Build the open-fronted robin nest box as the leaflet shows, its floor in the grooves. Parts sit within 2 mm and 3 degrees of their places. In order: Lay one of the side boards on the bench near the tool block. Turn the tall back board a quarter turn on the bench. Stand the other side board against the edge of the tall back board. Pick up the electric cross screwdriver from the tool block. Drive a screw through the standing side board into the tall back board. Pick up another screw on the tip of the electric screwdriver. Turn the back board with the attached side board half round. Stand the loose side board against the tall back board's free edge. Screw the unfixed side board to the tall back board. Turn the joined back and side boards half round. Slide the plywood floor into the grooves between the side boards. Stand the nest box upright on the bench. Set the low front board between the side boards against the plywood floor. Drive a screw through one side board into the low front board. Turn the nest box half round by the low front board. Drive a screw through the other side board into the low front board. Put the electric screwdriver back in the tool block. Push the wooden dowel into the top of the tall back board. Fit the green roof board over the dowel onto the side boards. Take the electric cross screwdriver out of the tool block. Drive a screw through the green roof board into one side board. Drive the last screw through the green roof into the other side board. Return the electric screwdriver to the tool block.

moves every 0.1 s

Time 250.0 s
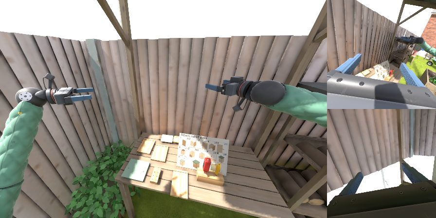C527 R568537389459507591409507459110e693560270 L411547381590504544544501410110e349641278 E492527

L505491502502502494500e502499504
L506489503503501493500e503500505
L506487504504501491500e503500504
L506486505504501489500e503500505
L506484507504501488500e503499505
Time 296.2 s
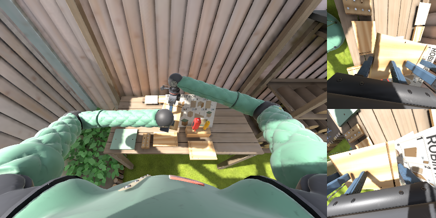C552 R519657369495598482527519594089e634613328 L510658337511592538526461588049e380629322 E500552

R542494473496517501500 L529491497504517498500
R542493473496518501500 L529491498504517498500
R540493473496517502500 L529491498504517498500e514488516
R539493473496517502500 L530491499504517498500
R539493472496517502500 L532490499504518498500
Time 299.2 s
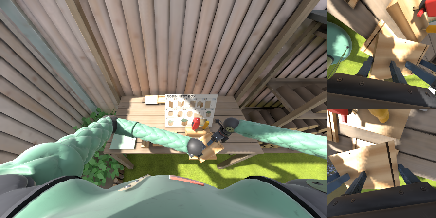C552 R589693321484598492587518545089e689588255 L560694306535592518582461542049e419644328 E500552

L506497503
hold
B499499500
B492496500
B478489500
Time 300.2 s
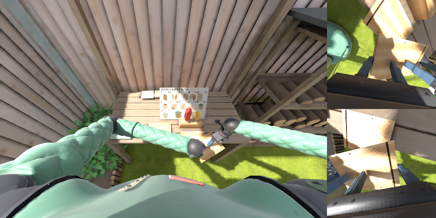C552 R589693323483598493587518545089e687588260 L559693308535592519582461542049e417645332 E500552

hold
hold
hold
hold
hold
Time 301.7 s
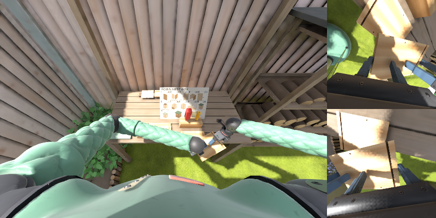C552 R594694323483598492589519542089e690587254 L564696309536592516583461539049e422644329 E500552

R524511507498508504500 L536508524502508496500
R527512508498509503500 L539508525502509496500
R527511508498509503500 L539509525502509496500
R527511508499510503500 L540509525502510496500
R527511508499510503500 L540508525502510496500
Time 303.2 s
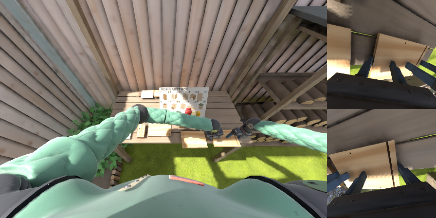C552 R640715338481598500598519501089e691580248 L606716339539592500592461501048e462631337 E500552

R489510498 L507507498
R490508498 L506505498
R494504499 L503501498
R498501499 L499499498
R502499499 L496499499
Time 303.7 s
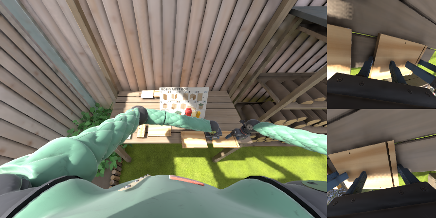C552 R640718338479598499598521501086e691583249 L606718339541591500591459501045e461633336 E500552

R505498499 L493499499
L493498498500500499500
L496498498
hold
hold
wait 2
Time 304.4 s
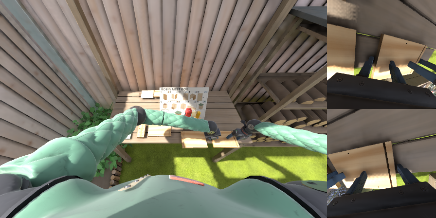C552 R642718338478598499598522501085e691582248 L604718338542591500591458501045e459634336 E500552

L498498499
R498498499 L497498499
hold
hold
hold
R499489499 L499489499
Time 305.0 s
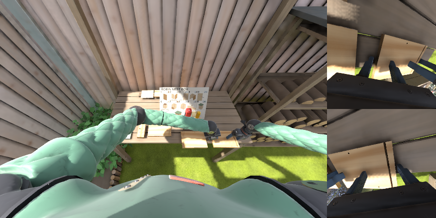C552 R641718338478598499598522501085e691582249 L604718338543591500591457501045e458634336 E500552

R499478498500501501500 L499478499500499500500
R499469496503504503500 L496466501500495500500
R498468493506506505500 L492463502499491500500
R498478494505505505500 L494474501499493500500
L497490499
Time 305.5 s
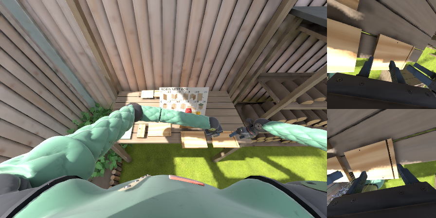C552 R641706337473596507596528496085e694570244 L602705339542591503590458510045e454630340 E500552

R499499499e499509499 L500498499
Re498513498 L500499500
hold
Re498512498
hold
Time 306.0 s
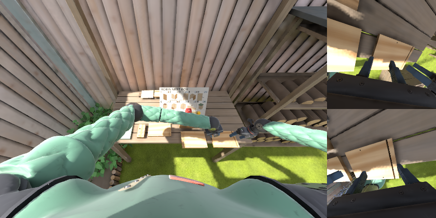C552 R641706337472596507596529496085e694572242 L602705339542591503590458510045e454630340 E500552

Re498513497
hold
Re498514496
hold
Re497517495
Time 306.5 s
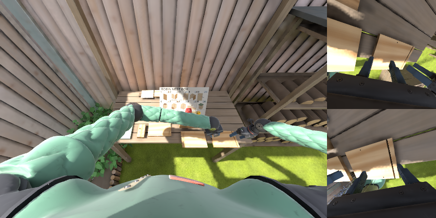C552 R641706336472596507596528496085e694574240 L602704339542591503590458510045e454630340 E500552

hold
Re497517493
Re496520493
Re496520492
Re496520492
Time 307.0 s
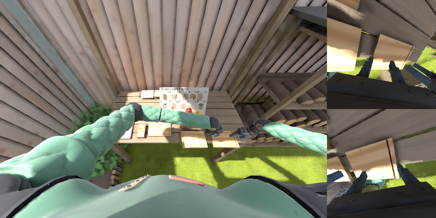C552 R641706337472596507596528496085e693579236 L602705339542591503590458510045e454630340 E500552

Re495522491
Re495522489
Re494524490
Re493527489
Re492527488
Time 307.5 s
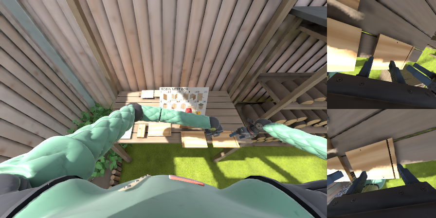C552 R641706337472596507596528496085e692586231 L602704339542591503590458510045e454630340 E500552

Re491529487
R499498499e490531487
Re489532487
Re488532487
Re487533487
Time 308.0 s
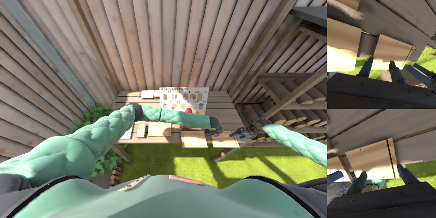C552 R641706337472596507596528496085e688597223 L602705339542591503590458510045e454630340 E500552

Re485535487
Re484535488
Re483534489
R499498498501501500465e483532488 L498497500500498500530
R497495493505506506500e484524475 L492487503499490500500
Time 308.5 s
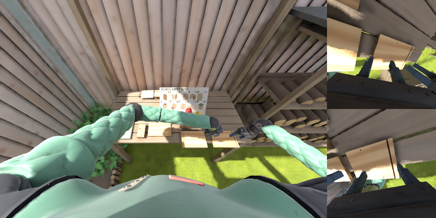C552 R641706337472596507596529496084e681612215 L602704340542591504590458511046e454630340 E500552

R496492488510511512500 L484476507497481501500
R494490484512512516500e484511457 L477469512496476502500
R491490484511512518500e482513460 L475466517496475504500
R490491485510511520500e476521463 L473465521495476505500
R489492485509510521500 L472463524494476506500
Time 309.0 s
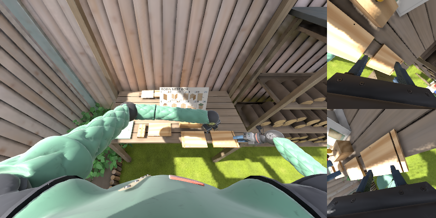C552 R638702330450581531581556485050e672618193 L591689348534593513580464548075e446630342 E500552

R489491486509510521500 L471463524494476506500
R489491486509510521500 L472462523495476506500
R489491485509509521500 L472463521495477506500e496486509
R489491484509509521500 L470463522494476506500
R490490485509510521500 L468466521494476506500
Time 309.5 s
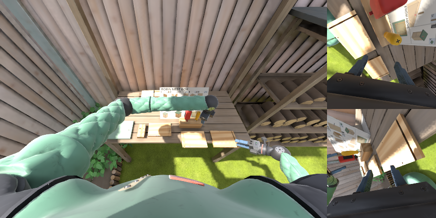C552 R633698322431551552551585485050e650635174 L576670360518597514554478581075e440624346 E500552

R490492485509510521500 L467470519494477506500
R491496485510510521500 L465475518493477505500
R492504483510511521500 L462478518493477505500
R493515482509512519500 L460482516492477505500
R493525481509512518500 L461485514492478505500
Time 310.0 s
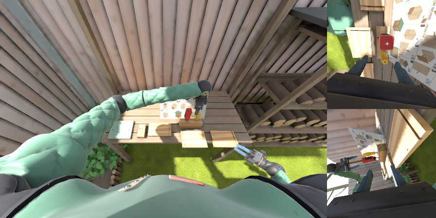C552 R630697315430518570517598492050e621652164 L560659369506600507521492597075e432622347 E500552

R492527490507509513500e448532509 L469497510494483504500
R490524500504505507500e465525515 L481508506497490502500
R492516506501502503500 L491514503499495501500
R494511506 L497513501
R497504504 L500507498
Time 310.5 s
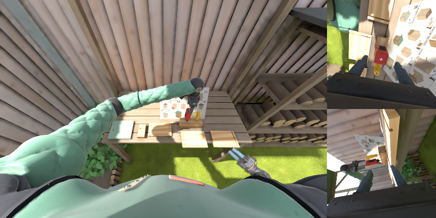C552 R627710314437500578500600500050e605663168 L549661373500600500498500600075e427624345 E500552

L500501498
hold
hold
hold
hold
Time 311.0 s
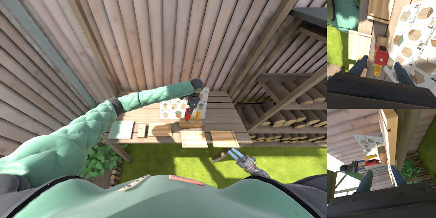C552 R626710314437501578500600499050e605663168 L549662373500600500499500600075e427625345 E500552

hold
hold
R496505502 L499505499500501500500
R493511506 L499513499500502500500
R489516511 L499520499500503500500
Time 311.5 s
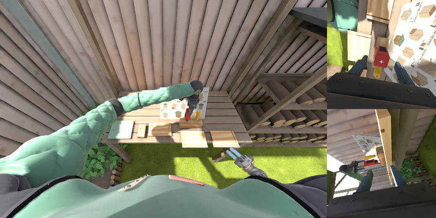C552 R625713315437501578500600499050e604664170 L549665373500600500500500600075e427625344 E500552

R487517515 L499522499
R486514517 L499524499
R486506516 L499522499
R486501515 L500522499
R486499515 L499522499
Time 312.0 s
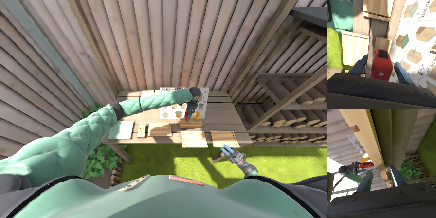C552 R618719325437501578500600499050e601669177 L549679373500600500502500600075e427630341 E500552

R489498513 L499518498
R491498510e502504509 L499514499
R494499506e503502506 L499508499
L499502499
hold
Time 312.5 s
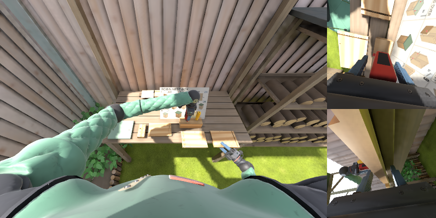C552 R615719328437501578500600499050e601670179 L549684373500600500502500600075e428632339 E500552

R500498499501500500460 L499498499500500500460
R500498499501500500460 L499498499500500500460
R499498499500500500460 L499498499500500500460
R499498499500500500477 L499498499500500500460
L499498499500500500460
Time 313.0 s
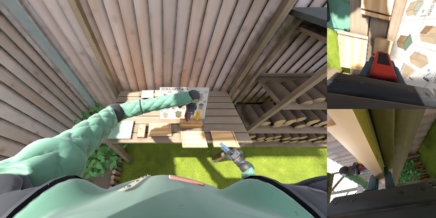C552 R615719328437500578500600500016e601670179 L549684373500600500502500600042e428632339 E500552

L499499498500500500490
L499497498500500500490
R499494499 L499491499500500500490
R499490499 L499482499e502492506
R499486499 L499473499e502488508
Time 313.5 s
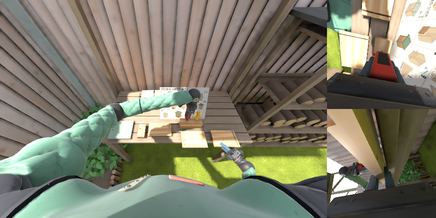C552 R615717328437500578500600499016e601670178 L549680373500600500502500600042e427631340 E500552

R499485499 L499467499e502487509
R499489499 L499465499
R499495499 L499467499
L499471499
L499477499
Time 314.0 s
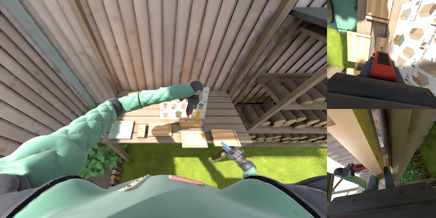C552 R615714328437500578500600499016e601669177 L549665373500600500502500600042e427625344 E500552

R499498499501500499500 L499487499
R499498499
hold
hold
L487496494501500497500
L474494489503499494500
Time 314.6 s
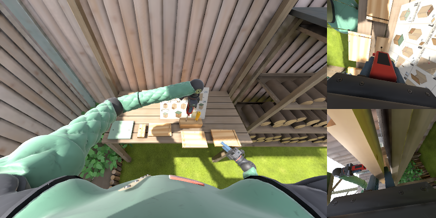C552 R614714328437500578500600500016e601669177 L548663372501600501502499600042e425625344 E500552

L459492485505498491500
L452491481506498490500
L448492480505499492500
L448494480503499494500
L448496482
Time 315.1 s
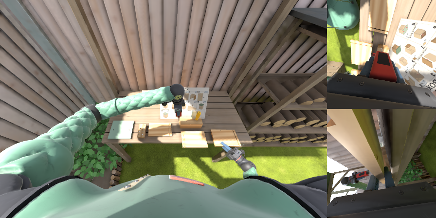C552 R615714328437500578500600500016e602669177 L525660364516598510498491600042e395628333 E500552

L446499482
L445500483499500502500
L444501483498500504500
L443501484497500505500e455484480
L443501484496500505500
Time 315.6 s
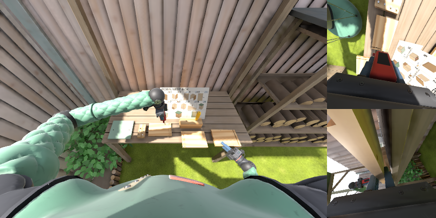C552 R615714328437500578500600500016e602669178 L496661355512599508498493600042e369624320 E500552

L443501484496500505500
L443501483497500506500
L444501483497500506500
L446503484497500505500
L455507487497500504500
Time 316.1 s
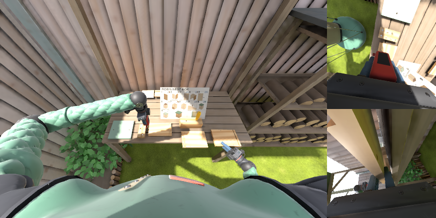C552 R616714329437500578500600500016e603669178 L468662346503600502499498600042e347614306 E500552

L469511491498500503500
L484512495
L495510498
L500508499
L501505500
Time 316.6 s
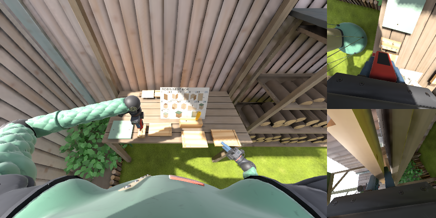C552 R616714329437500578500600500016e603669178 L459669344501600500499500600042e342613300 E500552

L501504499
L500503499
L500502499
L500501499
hold
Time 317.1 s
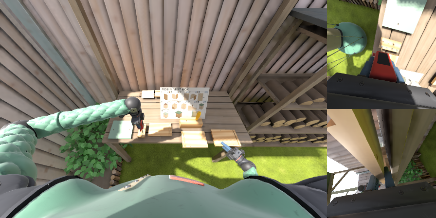C552 R616714329437500578500600500016e603669178 L460671344501600500499500600042e342614299 E500552

L500499499
hold
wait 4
L501498499
hold
hold
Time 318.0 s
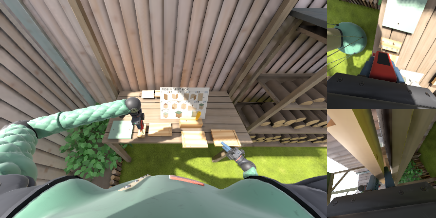C552 R616714329437500578500600500016e603669178 L460672344501600500499500600042e342614299 E500552

hold
L498502499500500501500
L496506498
L496507498500500501500
L497506499
L498505499
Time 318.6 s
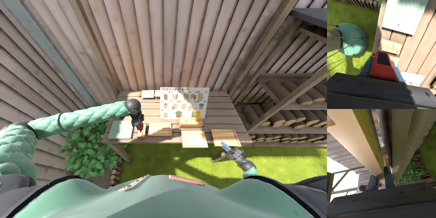C552 R616714329437500578500600500016e603669178 L458675344499600500499500600042e342615298 E500552

L499503499
L500501500
L500501501
L499499500
L499499498
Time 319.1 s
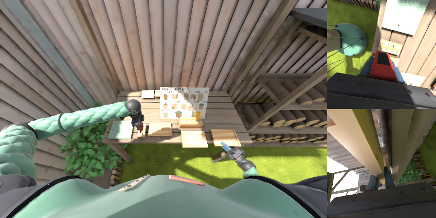C552 R616714329437500578500600500016e603669178 L458676345499600500499500600042e342615298 E500552

L500499496
L501499497
L502499499
L502499501
L500499500
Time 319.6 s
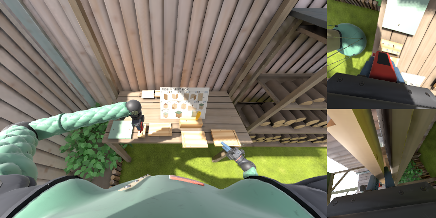C552 R616714329437500578500600500016e603669178 L459676344499600500499500600042e342616298 E500552

L499500499
L499501499
L499502499
hold
L499501499
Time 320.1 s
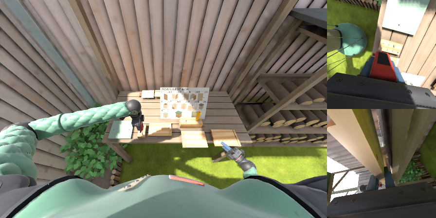C552 R616714329437500578500600500016e603669178 L458677344499600500499500600042e342616298 E500552

L499493499
L500483499
L500474499
L500473498
L500473498e499489508
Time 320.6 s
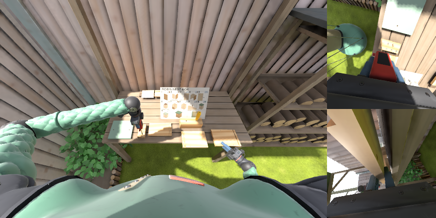C552 R616714329437500578500600500016e603669178 L458669344499600500499500600042e341613299 E500552

L500475499
L500483500
hold
hold
hold
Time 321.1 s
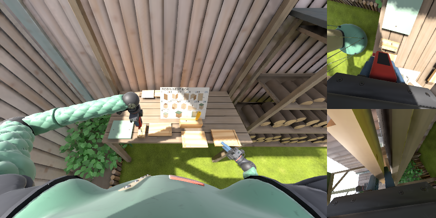C552 R616714329437500578500600500016e603669178 L458662344499600500499500600042e341610301 E500552

hold
R492488500496498502500 L499506486495500501500
R484476502490495505500 L498515472488500501500
R476465503485491507500 L497523460482501501500
R472460503483489509500 L496527454480501500500
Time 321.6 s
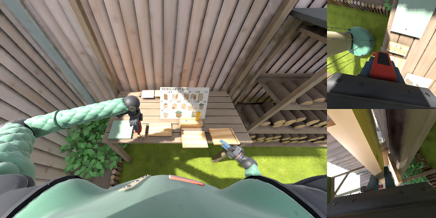C552 R610706330432507573495599486016e612664175 L458669334498599484499516599042e341613299 E500552

R470457503482489509500e557471502 L493530453482502500500
R468455503481489510500e560469508 L487533455486504499500
R466457503481490509500e556471514 L481533462492506498500
R462459503480490508500e553473521 L476536464497508496500
R458465503481492505500 L472535469501508495500
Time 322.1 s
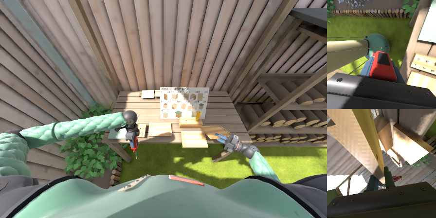C552 R594687332419517556486587454016e641648179 L451685315498593464506536593042e335616287 E500552

R454470504481493503500 L470535471503509495500
R451477505482495501500 L469536472504510495500
R450484505484497499500 L470535473504510495500
R448492505485498497500 L470535473504509495500
R447497505486499495500 L470536472505509496500
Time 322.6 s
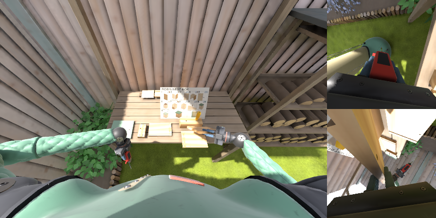C552 R566675335414532539489564424016e662637198 L435707299501596470527528592042e325610269 E500552

R448500505488500493500 L474537471508510496500
R448502505488500492500e502511550 L480536471512511497500
R447503505488500492500e485527544 L491531474517511499500
R446503505488501492500 L502525479521510500500
R448502504488501493500 L514515486523508501500
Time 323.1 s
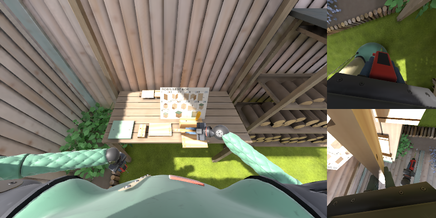C552 R541677337419550531496548412016e661644222 L427724286501600491544508590042e322609256 E500552

R448502505488501493500 L523508490525507502500
R449502504488500493500 L529501494525506503500
R449502504488500493500 L533497497525504503500e518534492
R448502504487500493500 L536494500526503504500
R448502504487501492500 L538491501526503504500
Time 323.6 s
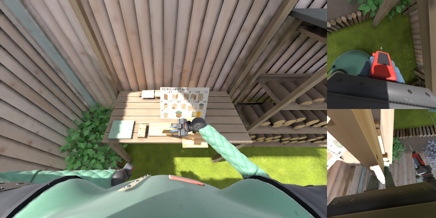C552 R511679340428567517500524403016e637665242 L442727283497592538555469578042e330625250 E500552

R449501504488501492500 L538489501526502504500
R450501503488500493500 L538489501526502503500
R451503502488500493500 L539489500526502503500
R456505502490500494500 L540488500526502504500e536540495
R474509501494500496500 L539487500525502504500
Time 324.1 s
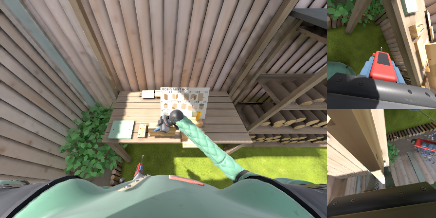C552 R485682341438578501501502400016e610676262 L461723283495565576561442554042e346646243 E500552

R491512500 L540487500525502504500
R501510499 L540487498526502504500
R502506498 L539487498526503504500
R502504499 L538487497525503503500e537526505
R500504500 L537488498524503503500e538525508
